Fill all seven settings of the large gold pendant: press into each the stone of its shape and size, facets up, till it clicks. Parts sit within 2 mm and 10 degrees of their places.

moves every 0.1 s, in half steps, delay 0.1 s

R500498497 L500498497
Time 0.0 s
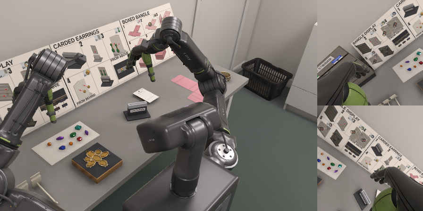C536 R495655508501600500425501566096t515488623i521606624m504606625r487607622l472604602e562662506 L425650438500600499576500435096t515512623i521394624m504394625r487393622l472396602e419647368

B501498495
B502493481
R503498500 L503498500 B504487463
B506482449
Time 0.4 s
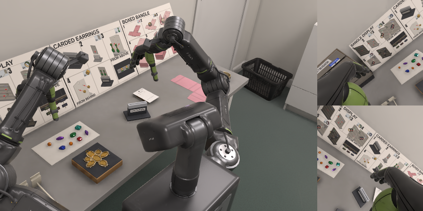C536 R502655512501600500429501570096t515488623i521606624m504606625r487607622l472604602e570662507 L429650446500600499572500431096t515512623i521394624m504394625r487393622l472396602e419647377

B507479441
B507478438
B506479443
B505483453
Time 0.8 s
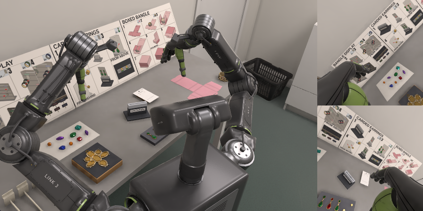C536 R529655524501600499441501581096t515488623i521606624m504606625r487607622l472604602e590662507 L446650471499600499560499420096t515512623i521394624m504394625r487393622l472396602e423647400

B504489468
B502496485
hold
hold
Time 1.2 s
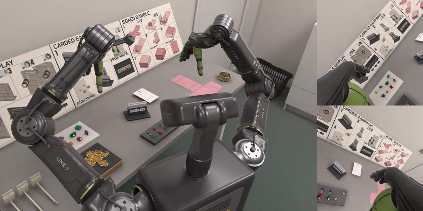C536 R542655527501600500448501585096t515488623i521606624m504606625r487607622l472604602e605661506 L455649481499600499553500415096t515512623i521394624m504394625r487393622l472396602e427647415

hold
hold
hold
hold
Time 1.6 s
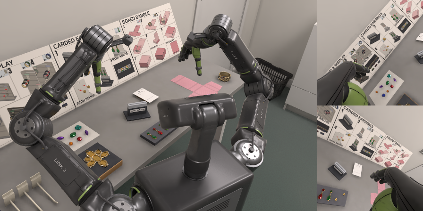C536 R541655527501600500448501585096t515488623i521606624m504606625r487607622l472604602e605662506 L455649481499600499553500415096t515512623i521394624m504394625r487393622l472396602e427647415

hold
hold
hold
Li498500500m500512501r500507501l500501500
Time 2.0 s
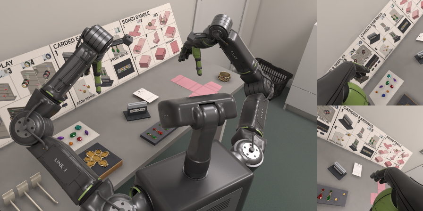C536 R541655527501600500448501585096t515488623i521606624m504606625r487607622l472604602e605662506 L455649481499600499553500415096t515512623i521394624m504394625r487393622l472396602e427647415

Li496500500m500543488r500533498l502518507
Li495500500m501559464r502562474l505549500
Lm502546454r502556453l507563475
Li498500500m502522464r503533451l505546453
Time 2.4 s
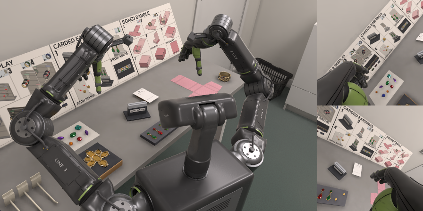C536 R541655527501600500448501585096t515488623i521606624m504606625r487607622l472604602e605662506 L455650481499600499553500415074t515512623i516395624m505451594r488452599l476443603e427647415

Lm501505484r502508471l503518460
Lm501502493l500501479
Lm500500495l501500496
L499500497t500490501i499511501r500499496l501499496
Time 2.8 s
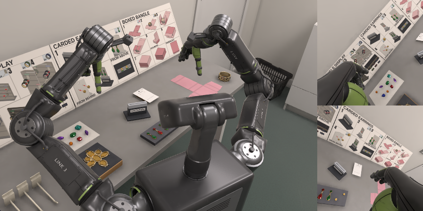C536 R541655527501600500448501585096t515488623i521606624m504606625r487607622l472604602e605662506 L455649481499600499553500415072t515512623i516395624m506457577r490460570l478462563e427647415

L497506497t500488501e496500494
L492516497500502500500t500487501i500513501l500499498e490500486
L487526500t500490497i500513490e484504478
L483538501500502500500t500489491i500513486e480508472
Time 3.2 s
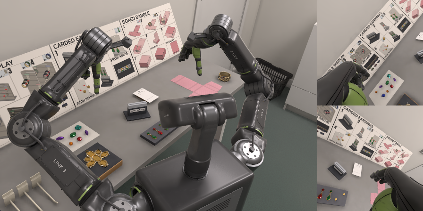C536 R541655527501600500448501585096t515488623i521606624m504606625r487607622l472604602e605661506 L454652481499600499552499415053t515500624i515408625m506456574r490459567l479461560e426647414

L478550501502504501500t501487483i501511483e476510465
L473564504503506499500t500490485i501509490e470520463
L466578506501506498500t501489490i502510496e468538470
L462586506501506498500t500489496i501510499
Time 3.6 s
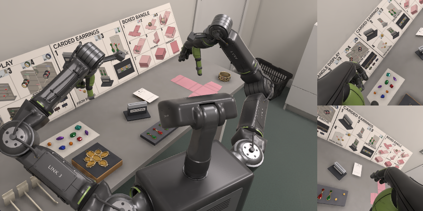C536 R541655527501600500448501585096t515488623i521606624m504606625r487607622l472604602e605661506 L447668483499600499549500413028t516484608i516426608m506456574r490459567l479461560e419653405

L461594508500508500500t501490499i500505500
L461596508502508501500t500498500i500504500
L462596506502508501500t500501500
L460596506500508500500t500502500
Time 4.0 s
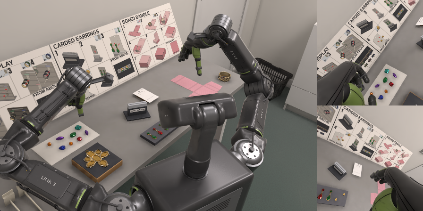C536 R541655527501600500448501585096t515488623i521606624m504606625r487607622l472604602e605662506 L439690485499600500544500410017t517476607i517432608m506456574r490459567l479461560e413666400

L460596508500508500500t500497500
L461596508502506501500t500500499i500501500r500500499
L463592509503506499500t501497499i501504499m500500499r500500498l500500499
L466582508501506498500t500500499i500501499m500501500r500500499l500501500
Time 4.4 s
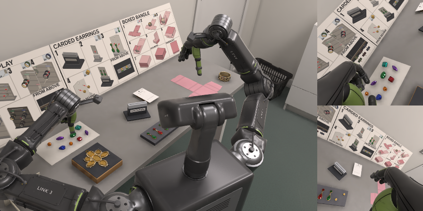C536 R541655527501600500448501585096t515488623i521606624m504606625r487607622l472604602e605662506 L430711487500600500538500408016t517476606i517434608m506456574r490459566l479461560e410678395

L471570505500506500500t501496499i501503498m500500499r500500499l500500499
L475558504502504501500t500499501i499498501m500500501r500500501l500500501
L480546502502504501500t500499501
L487534502i499498501
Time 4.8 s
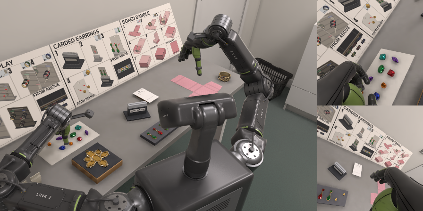C536 R541655527501600500448501585096t515488623i521606624m504606625r487607622l472604602e605662506 L425724488500600500535500406013t517473606i518435607m506457574r490460566l479461559e409684393

L491520501i500499500
L496510499
hold
hold
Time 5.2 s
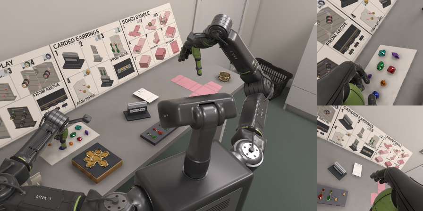C536 R541655527501600500448501585096t515488623i521606624m504606625r487607622l472604602e605661506 L423728488500600500534500406014t517473607i517433608m506457574r490459566l479461560e409687392

hold
hold
hold
L501496498
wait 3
L492514491500476500500
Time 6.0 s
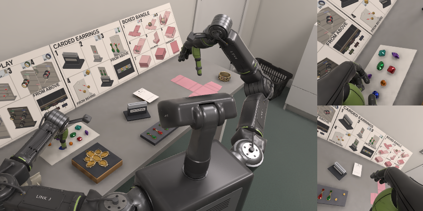C536 R541655527501600500448501585096t515488623i521606624m504606625r487607622l472604602e605662506 L423728488500600500534500406014t517473607i517433608m506457574r490459566l479461560e409687392

L485528487500456500500e502504507
L491520491500468500500
hold
L501498498
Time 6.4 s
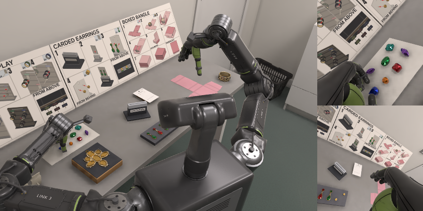C536 R541655527501600500448501585096t515488623i521606624m504606625r487607622l472604602e605662506 L421732487500600500554500416014t517473607i517433608m506457574r490459566l479461560e409687393

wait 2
L501502498500504500500
L501510498500508500500
L499520497
L499524497
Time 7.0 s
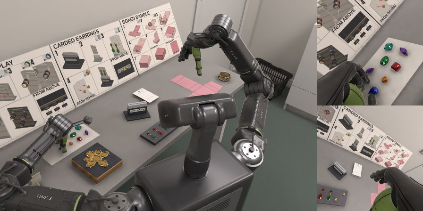C536 R541655527501600500448501585096t515488623i521606624m504606625r487607622l472604602e605662506 L421733487500600500551500414014t517473607i517433608m506457574r490459566l479461560e409688392

L501514498
hold
hold
L503500497500506500500
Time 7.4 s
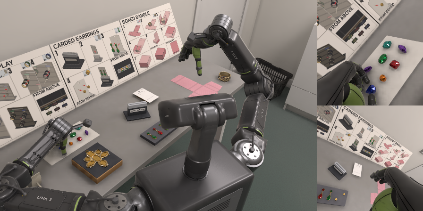C536 R541655527501600500448501585096t515488623i521606624m504606625r487607622l472604602e605662506 L421736487500600500551500414013t517473606i517433607m506457574r490459566l479461560e409689392

L505492497500510500500
L505490497
L503490497500504500500
hold
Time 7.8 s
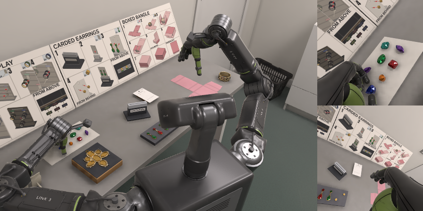C536 R541655527501600500448501585096t515488623i521606624m504606625r487607622l472604602e605662506 L421735487500600500547500412014t517473606i517433608m506457574r490459566l479461560e409689392

hold
hold
Lt501495500i501505500
hold
L502498501i500505500
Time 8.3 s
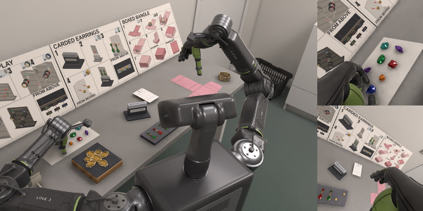C536 R541655527501600500448501585096t515488623i521606624m504606625r487607622l472604602e605662506 L422734487500600500546500411011t517471607i518435608m506457574r490459566l479461560e409688391

Lt500498500i500505500
Li500505500
Lt500499500i501505500
Lt500501499i500502499l500500499
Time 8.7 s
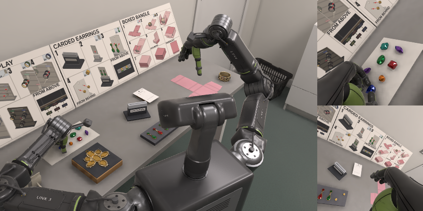C536 R541655527501600500448501585096t515488623i521606624m504606625r487607622l472604602e605662506 L422734487500600500546500411005t518468607i518439608m506457574r490459566l479461560e409688392

Lt500498498i501503498m500500498r500500498l500500498
Lm500500497r500500497l501500497
Lt501495498i501504498m500500497
L501496498i500506498m500500497r500500497l501500497
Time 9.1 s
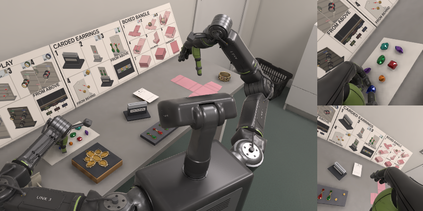C536 R541655527501600500448501585096t515488623i521606624m504606625r487607622l472604602e605662506 L422734487500600500546500411005t518468606i519440608m506457572r490460564l479461558e409688392

L501490498t501495498i501506497m500500497r500500497
L501482498i501507497m500500497l500500498
L499474497t500494497m500500497r500500497l500500498
L499470497t500492496i501508496m500500497l500499498
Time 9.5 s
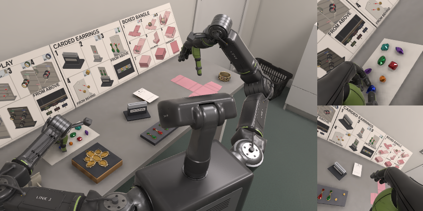C536 R541655527501600500448501585096t515488623i521606624m504606625r487607622l472604602e605662506 L422733487500600500546500411005t518468607i518440608m506456569r490460561l479461555e409688392

L501480498
Li502509496m500500497r500499498l500499498
hold
hold
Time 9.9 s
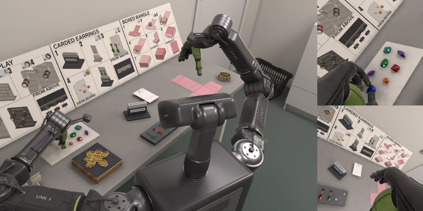C536 R541655527501600500448501585096t515488623i521606624m504606625r487607622l472604602e605662506 L422729487500600500546500411005t518468607i518440608m506456565r491459559l479460553e409686392

L503494497500496500500i501509495m500499498r499499498l500499499
L508492494500490500500
L516486490500482500500
L523482489500474500500
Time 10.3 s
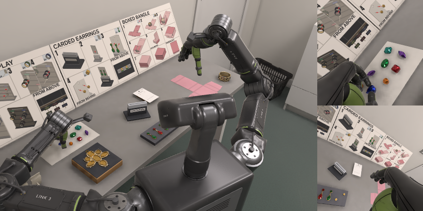C536 R541655527501600500448501585096t515488623i521606624m504606625r487607622l472604602e605662506 L422728486500600500549500413005t518468607i518441609m506456563r490458557l478459552e409686392

L530476485500464500500r500499499l500500499
L536474480500456500500e509480537
L544476477498446499500
L549478474498438499500
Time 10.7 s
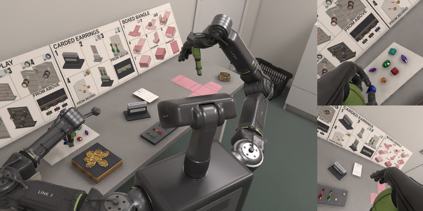C536 R541655527501600500448501585096t515488623i521606624m504606625r487607622l472604602e605662506 L428724484500600501570501429005t518468607i518441609m506455563r490458556l478458551e410683397

L555484474498432499500e529468571
L556494472498430499500e534450570
L556498470498430499500e539448568
L556500470498430499500e544440563
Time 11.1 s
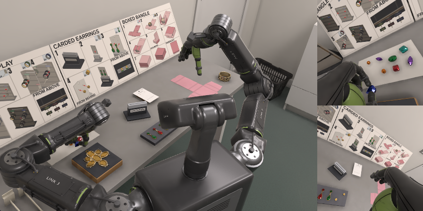C536 R541655527501600500448501585096t515488623i521606624m504606625r487607622l472604602e605661506 L440721478500600501596500471005t518468607i518441609m506455563r490457556l478458551e416677411

L556500470496428499500e549430556
L554498470496428499500e551432549
L554498470498430499500e549446542
L552500471498436499500e548448533
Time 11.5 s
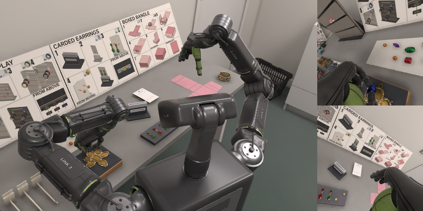C536 R541655527501600500448501585096t515488623i521606624m504606625r487607622l472604602e605662506 L454721471499600501595500531005t518468607i518441609m506455563r490457556l478458551e429660426

L544502477497450497500e558422521
L533504484497462497500e585380509
L524502485499466497500e602378504
L521500486501468498500e594412502
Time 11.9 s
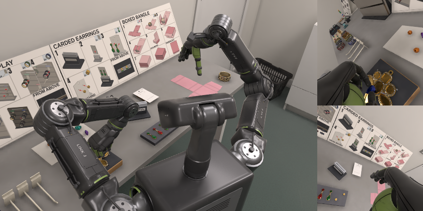C536 R541655527501600500448501585096t515488623i521606624m504606625r487607622l472604602e605662506 L462722467500600499580501560005t518468607i518441609m506455563r490457556l478458551e441645429

L519502487501472498500e579446503
L513502492500480500500e554470503
L506502494500486500500e530486504
L504506495e515496505
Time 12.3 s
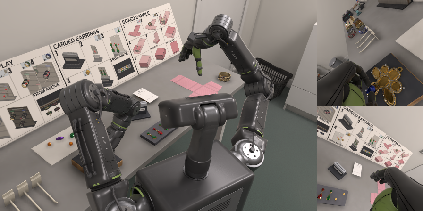C536 R541655527501600500448501585096t515488623i521606624m504606625r487607622l472604602e604661506 L466722465500600500565500576005t518468607i518441608m506455563r490457556l478458551e459630429

L501508496e507502504
L501506498e503504505
L499502497e501502503
L499500497
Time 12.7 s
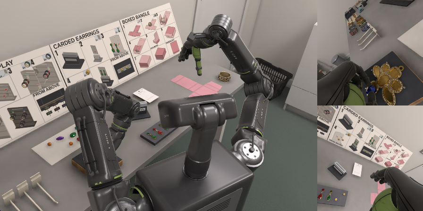C536 R541655527501600500448501585096t515488623i521606624m504606625r487607622l472604602e605661506 L467724465500600500564500577005t518468607i518441608m506455563r490457556l478458551e460630430

hold
hold
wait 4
L493502489
L489504482e498492493
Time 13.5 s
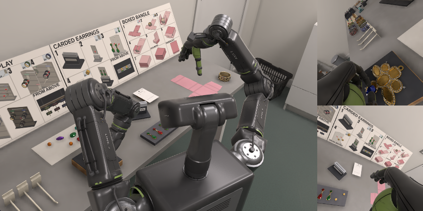C536 R541655527501600500448501585096t515488623i521606624m504606625r487607622l472604602e605662506 L466724465500600500564500577005t518468607i518441608m506455563r490457556l478458551e460630430

L492502485500498500500e502492494
L498500493
L501506498500500500500
L501512498
